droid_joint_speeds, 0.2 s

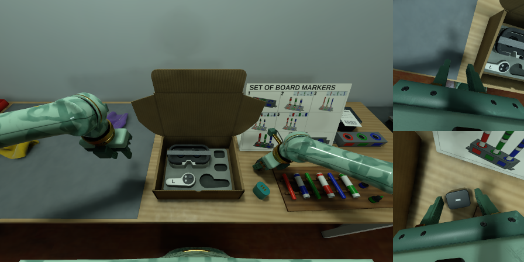R joints 47 57 -73 103 71 -66 37, 450 -276 36, 27 15 -95, 50 -87 0, 67. L joints 77 59 -84 127 101 -102 100, 395 239 190, 13 0 -99, 1 -100 0, 35. Torso joints 372. Base. Head 0 50. Camera 131 0 624, 64 0 -77, 0 -100 0

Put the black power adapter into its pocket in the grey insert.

[0.01, 0.00, 0.00, -0.01, 0.01, 0.00, -0.01, 0.75, 0.00, 0.00, 0.00, 0.00, 0.00, 0.00, 0.00, 0.68, 0.000, 0.000, 0.000, 0.00, 0.00, 0.00]
